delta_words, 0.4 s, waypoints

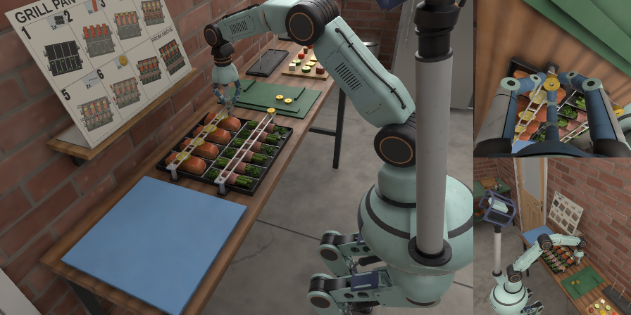R -91 625 1114, 0 100 0, 88 0 -47, 21, tips 0 -19 146, 16 9 146, -16 9 146. Base. Camera 692, -6 62 78, 100 10 0

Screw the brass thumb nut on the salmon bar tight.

R up 1 tipaway 0 open 4t500497500i502502500m498502500 B500500500
